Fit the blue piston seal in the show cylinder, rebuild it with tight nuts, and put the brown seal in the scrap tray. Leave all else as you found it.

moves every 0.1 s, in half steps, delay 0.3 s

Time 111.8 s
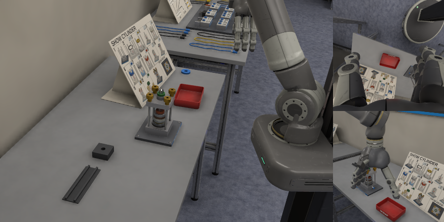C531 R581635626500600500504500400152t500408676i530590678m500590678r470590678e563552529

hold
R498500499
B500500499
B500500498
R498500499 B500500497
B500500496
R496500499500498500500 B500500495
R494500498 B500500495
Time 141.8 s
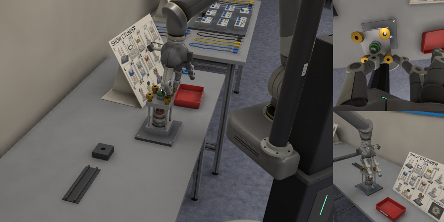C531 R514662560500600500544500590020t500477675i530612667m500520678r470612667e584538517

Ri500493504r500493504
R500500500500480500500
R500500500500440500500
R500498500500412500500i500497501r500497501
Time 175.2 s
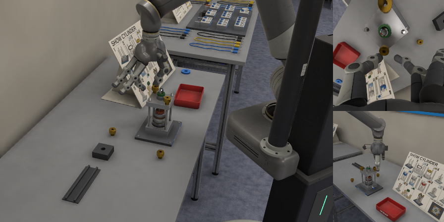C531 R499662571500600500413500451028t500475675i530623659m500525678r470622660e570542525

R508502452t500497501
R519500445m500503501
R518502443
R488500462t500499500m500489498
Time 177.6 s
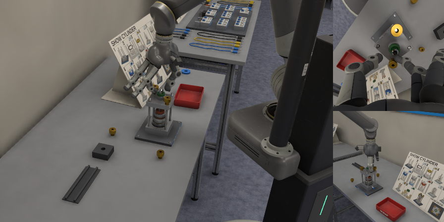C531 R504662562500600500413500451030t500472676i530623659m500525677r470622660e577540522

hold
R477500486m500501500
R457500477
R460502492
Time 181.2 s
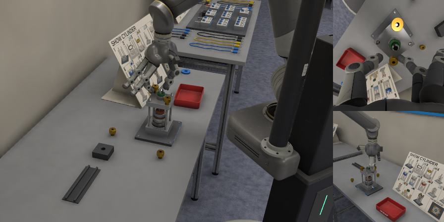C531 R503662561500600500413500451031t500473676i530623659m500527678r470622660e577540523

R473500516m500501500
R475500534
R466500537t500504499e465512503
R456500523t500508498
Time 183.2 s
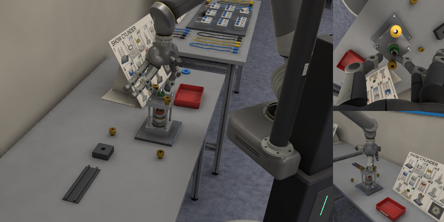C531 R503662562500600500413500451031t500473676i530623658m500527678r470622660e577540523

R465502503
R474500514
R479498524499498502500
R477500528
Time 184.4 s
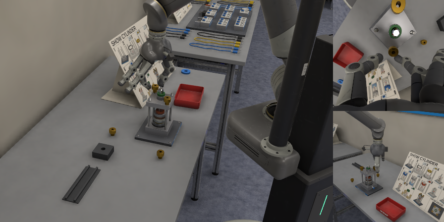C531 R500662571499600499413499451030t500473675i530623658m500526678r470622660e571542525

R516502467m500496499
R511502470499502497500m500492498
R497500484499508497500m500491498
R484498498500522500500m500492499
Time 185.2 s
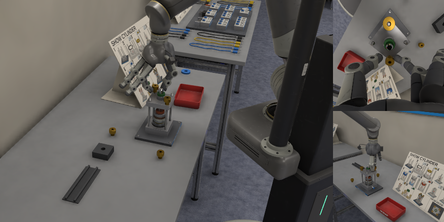C531 R499662564500600500404500472028t500472676i530623658m500524678r470622660e572541523

R500500500499576502500t500505500i500502498m500495500r500503497
R501500498499536502500m500496500
R502500501500508500500t500501500m500496500
Rt500499500i500502498m500499500
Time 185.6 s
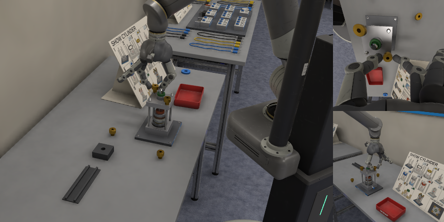C531 R498662565500600499409500542024t500473676i530623659m500521678r470621660e570542520

Rt500504499i500501499m500495498r500503497
Rt500508497i500498502m500490496r500499500
Rt500511497i500494505m500486495r500495504
Rt500510497i500492507r500494505
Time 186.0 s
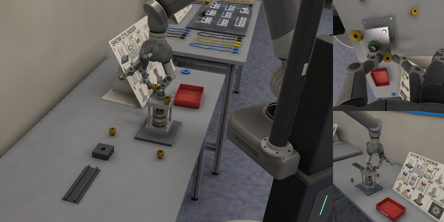C531 R498662565500600500410500543021t500474676i530622660m500518678r470620661e570542520

Ri500491507r500495504
Ri500493505r500496503
Ri500495503
Ri500497502r500497502
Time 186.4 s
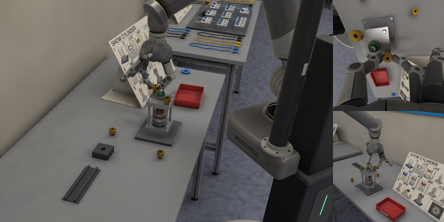C531 R498662565500600500410500543019t500475676i530614666m500518677r470613667e570542520

Ri500496503
R500500500500478500500i500494503
R500498500500438500500i500497502r500499500
R500498500500410500500
R500500500502402501500i500497501r500497502
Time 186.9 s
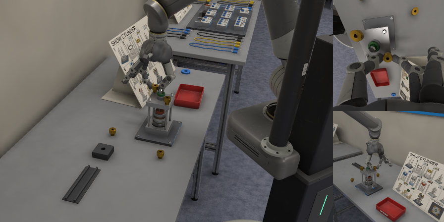C531 R498662565500600500407500537019t500475676i530606671m500518677r470608670e570542520

R502500501502400501500i500499500r500494503
R502500501501400498500i500499500
R501500503501402498500i500496502r500497501
R503500503500402500500r500496502e502500505
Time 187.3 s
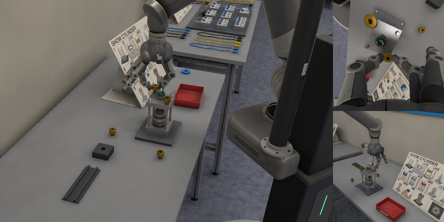C531 R498662565499600500403499475019t500476676i530603673m500518678r470607671e572541523

R503498503500402500500r500495502
R503500503501402498500t500507498i500497501
R502500505501424498500r500496502
R502500505500464500500i500497501
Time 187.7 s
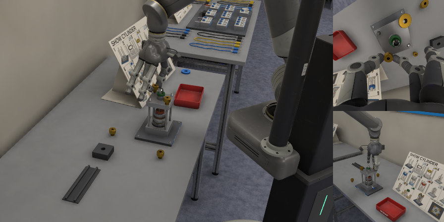C531 R498662565500600500457499410019t500477675i530599675m500519678r470599675e573541525

hold
hold
R502492505
R504486506
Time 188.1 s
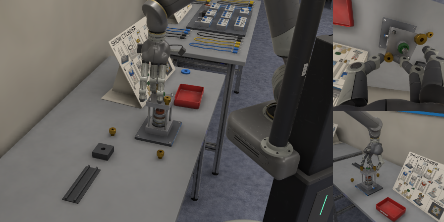C531 R498662564500600499491499400019t500478675i530596676m500520678r470596676e573541527

R502478505
R496474505502504501500
R472474501500516500500t500505498i500499501m500486495r500499500
R443478499501528498500t500502499m500491497
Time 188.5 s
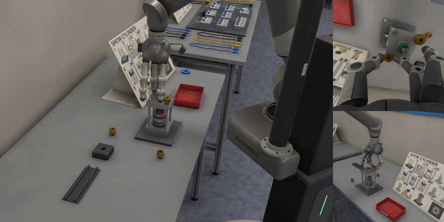C531 R498660565500600499491499400019t500477676i530596676m500520678r470595676e574541526

R419500501501542498500i500501499m500492497r500502499
R409526500500554500500t500504499m500491497e414538497
R417554501499560502500t500506498i500501499m500490496r500501499
R432572500501562503500t500507498m500489496
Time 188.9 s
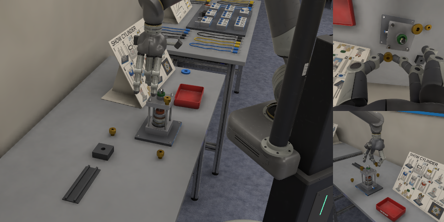C531 R489655565500600500475500403020t500475676i530595677m500518678r470594677e567544527

R451586502501562503500t500508497i500499501m500487495r500499500
R466594501501560503500t500509497m500486495
R480594502501552503500e444544491
R489586500499544502500t500509497e455538490
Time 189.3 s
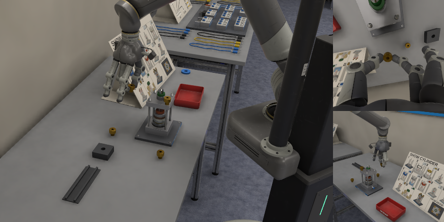C531 R472668565501600500435500424020t500475676i530596675m500518678r470595676e548554526

R496566501499532502500i500499500
R499544502501518503500
R502522501501508503500
hold
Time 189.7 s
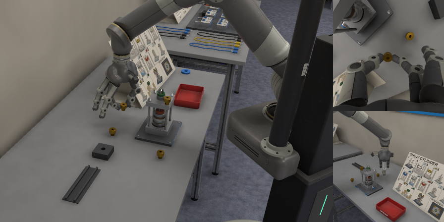C531 R468687565501600499411501454019t500476676i530595676m500518678r470595676e537563524

R502500501t500508498m500488496r500499501
Rt500505499m500492498
R502502501t500504499i500503499m500494498r500502499
R500516500i500505498r500505498
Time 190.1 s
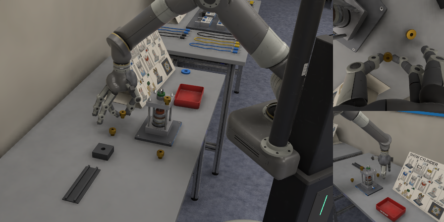C531 R468692565500600500409500459019t500476676i530594676m500518678r470595676e536564524

R500530500i500506497m500493497r500506497
R500532500t500504499r500505498
R502526501t500503499m500494498r500502499
R502514501t500501500i500499501m500498500r500499501
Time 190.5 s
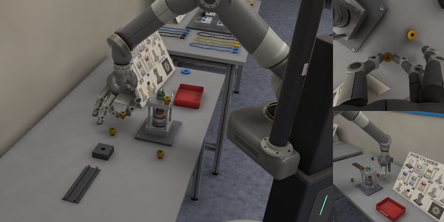C531 R468694565500600500409500459020t500476676i530598675m500519678r470598675e535566525

Rt500499500i500497502m500501500r500497501
Rt500498500m500502500
Rt500497500m500503500
Rt500495500m500504500
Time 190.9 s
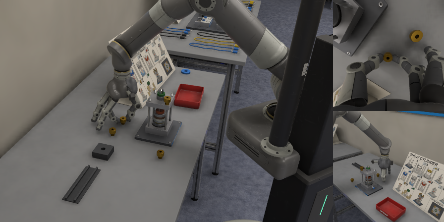C531 R468699565500600500409500459021t500475676i530600674m500519678r470600674e533567525

Rt500494500i500513492m500508500r500512493
Rt500497500i500517490m500507500r500519488
Ri500521486r500520488
Ri500515490r500515490
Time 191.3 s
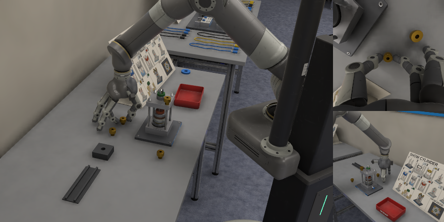C531 R468699565500600500409500459033t500469676i530604672m500525678r470604671e533567525

Ri500510492r500509493
hold
Ri500502498r500502498
Ri500504496r500504496
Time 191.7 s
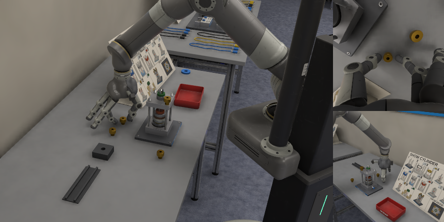C531 R468699565500600500409500459037t500469676i530622659m500529678r470623659e533567525

hold
R500496500
R500474500i500505496
R500444500t500501500i500503497m500499500r500503497
R503414497t500504499i500501499m500494499r500502498
R508394494500498500500t500503500i500501499m500497500r500503497e546456482
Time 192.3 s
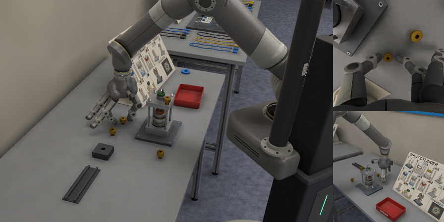C531 R468697566500600500409500459037t500469676i530622659m500529678r470622660e534566525

R519384488t500504499i500499500m500495499r500503497e559450478
R533380480499496497500t500501500i500501499m500501500e572446483
R553386470499496497500m500501500e584442483
R569400461501496498500r500503497
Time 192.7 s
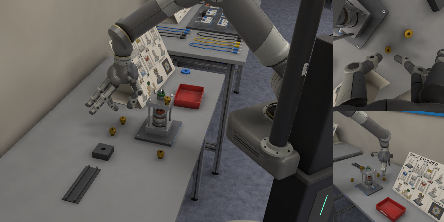C531 R469678565499600500409499458031t500472676i530624657m500525678r470620661e545556522

R586422449501496498500
R599444441499494497500r500503497
R607468438r500503497
R607488436499496496500r500503497
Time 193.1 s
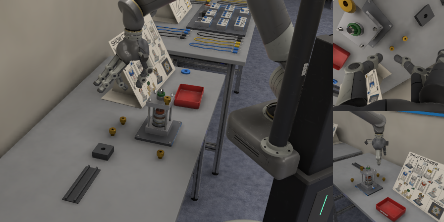C531 R482654557499600501411499455030t500472676i530625656m500526678r470619662e568543519

R594520442499496496500r500503497
R575548454
R541556474499498497500r500505496
R513548492
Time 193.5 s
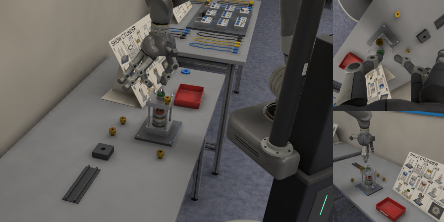C531 R505649544499600500412499452030t500472676i530625656m500526678r470617664e593536520

R503536499
R500524500r500505496
R500512500r500505496
R500504500
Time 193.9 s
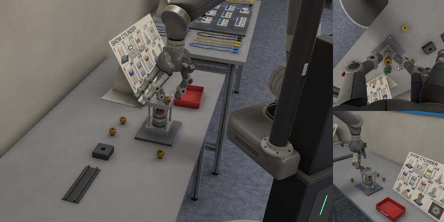C531 R512660539500600500413500451030t500472676i530625657m500526678r470619662e592536520

hold
Rr500502498
hold
hold
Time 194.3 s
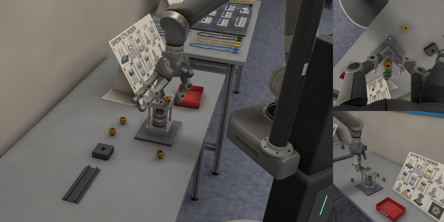C531 R512662539500600500413500451030t500472676i530625657m500526678r470623659e591536520

hold
R472500484
R449500471
R467502491
R503500522
R508498543
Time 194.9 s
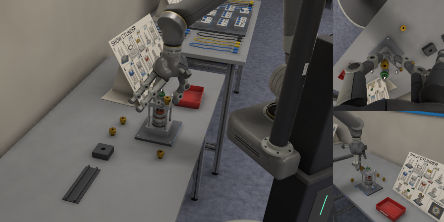C531 R507662536500600500413500451030t500472676i530625657m500526678r470623659e586537518

R490498552
R475498553
R480500540
R511500529t500508498
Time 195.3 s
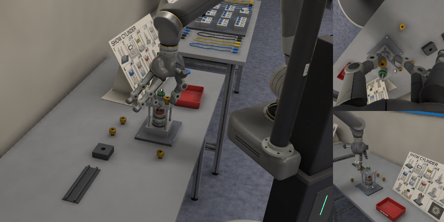C531 R507662542500600500412500452037t500466677i530625657m500526678r470623659e585538519

R543498523
R544498507t500502500
R530500487
R524502473t500499500
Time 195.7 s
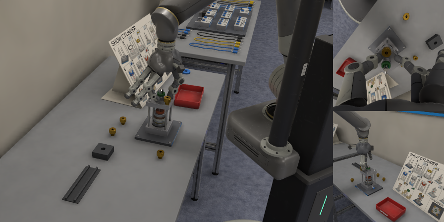C531 R509662549500600499413500451030t500472676i530625657m500526678r470623659e585537520

R531502466m500493499
R538500477m500488498
R528500487m500486497
R467500467m500486497
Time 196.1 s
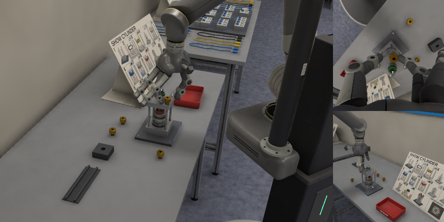C531 R514662545499600500413499451040t500472676i530625657m500535680r470623659e592536521

R410500447
R435502469m500501500
R489502513m500504501
R506496542t500501500
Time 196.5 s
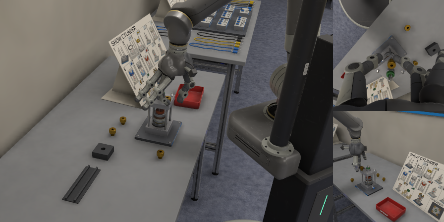C531 R506662536500600500413500451026t500472676i530625657m500521677r470623659e588537519

R490498552m500503501e485504499
R475500548
R481500536t500508499
R513498530t500509498
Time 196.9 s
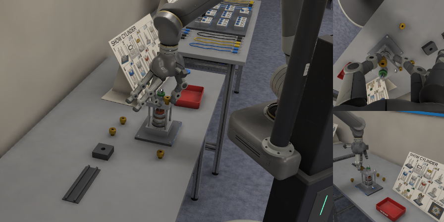C531 R507662542500600500412500452036t500465677i530625657m500525678r470623659e585538519

R542498525t500508499
R544498507t500502500
R531500485t500499500
R525502471
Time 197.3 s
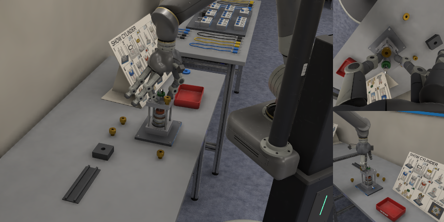C531 R510662550500600499413499451029t500474676i530625657m500526678r470623659e585538520

R530502468m500493498
R537500479m500488497
R526500486m500486497
R467500467m500486497
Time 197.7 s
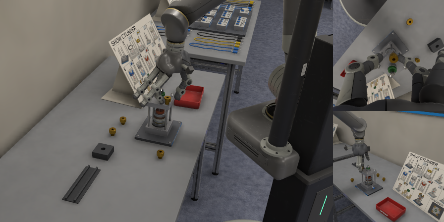C531 R515662544499600500413499451039t500472676i530625657m500535680r470623659e592536521

R412500448m500490498
R437504469m500501500
R491502514m500504501
R506496542m500505501
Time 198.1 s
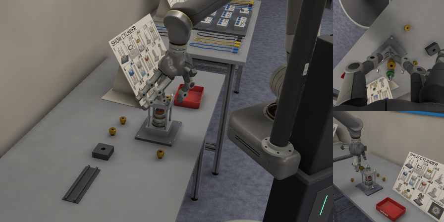C531 R508662537500600500413500451025t500472676i530625657m500521677r470623659e588537519

R490498552
R475500548
R480500538t500508499
R513498528t500509498
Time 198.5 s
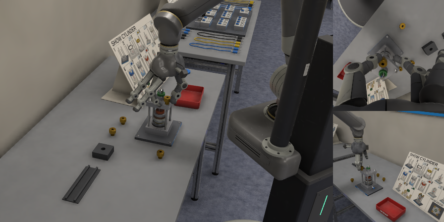C531 R507662542500600500412500452036t500465677i530625657m500525678r470623659e585538519

R542498525
R542498506t500501500
R530500487
R525502471
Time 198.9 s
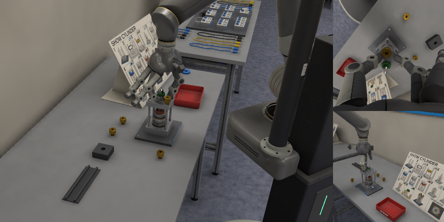C531 R510662550500600500413499451029t500473675i530625657m500526678r470623659e585538520

R531502466
R537500479m500489498
R537500492m500487498
R523500500m500486497
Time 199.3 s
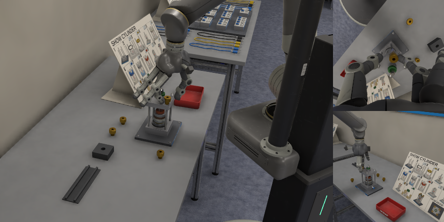C531 R515662544499600500413499451039t500472676i530625657m500534680r470623659e592536521

R508500503
Rm500501500
Rm500504501
R494500494
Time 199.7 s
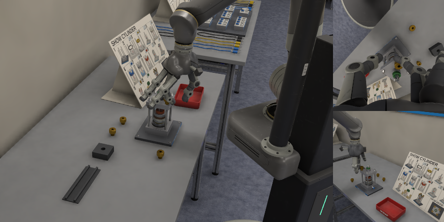C531 R519662544500600500413500451025t500472676i530625657m500521677r470623659e597536521

R445500468
R405500445
R434502471m500501500
R491500514
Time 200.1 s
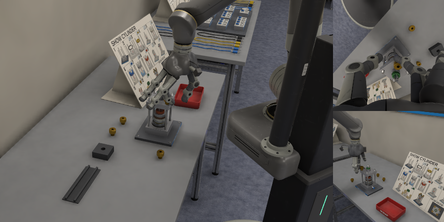C531 R514662541500600500413499451029t500472676i530625657m500525678r470623659e593536520

R506496542
R490498552
R474498550t500501499e478504497
R480498538t500507498
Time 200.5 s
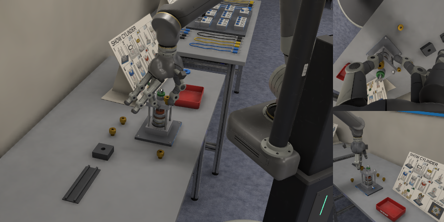C531 R508662539501600499412500452031t500471677i530625657m500525678r470623659e586537519

R513498528t500508498
R542500525t500507498
R544500509t500502499
R529500485t500499500
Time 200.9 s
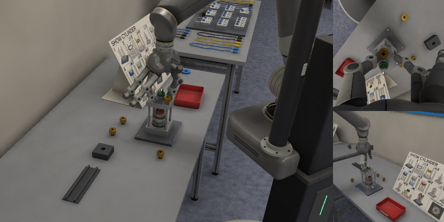C531 R507662549500600500413500451031t500472676i530625657m500525678r470623659e583538519

R525500471t500499501
R533500467t500499501m500493499
R537500479m500489498
R526502486m500486497
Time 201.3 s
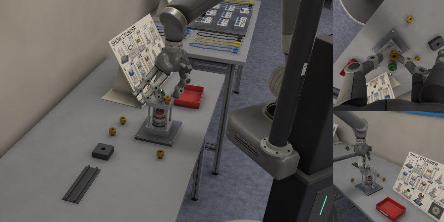C531 R513662545499600500413499451039t500472676i530625657m500535680r470623659e590537520

R467502467m500486497
R412500448
R437502469m500501501
R489500513m500504501
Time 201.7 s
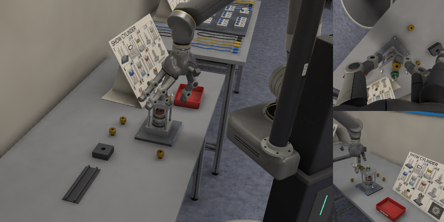C531 R514662541499600500413499451028t500472676i530625657m500523677r470623659e593536520

R506496542
R490498552m500503500
R475498548t500502499
R480500538t500508498
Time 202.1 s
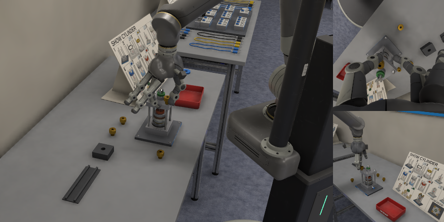C531 R508662540501600500412500452034t500468677i530625657m500525678r470623659e585537519

R513500530t500509497
R542498525t500507498
R542498506t500502500
R531500485t500499501
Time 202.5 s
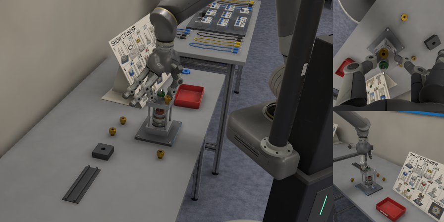C531 R506662548500600500413500451031t500471676i530625657m500526678r470623659e583538520

R525502471
R530502468m500493499
R537500479m500489498
R528500487m500486498
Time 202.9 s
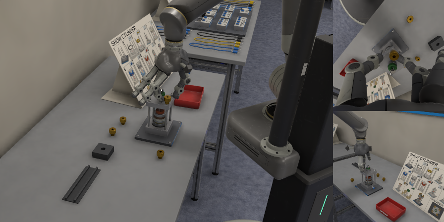C531 R512662546499600500413499451039t500473676i530625657m500535679r470623659e591537521

R469500468m500486497
R412500448
R435502469m500501500
R490500511m500504501
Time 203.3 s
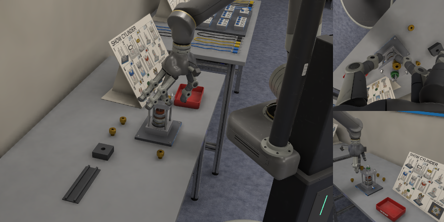C531 R515662541499600500413499451028t500472676i530625657m500523678r470623659e593536520

R506496542
R490498552m500503501
R475500548t500502499
R480500538t500507498
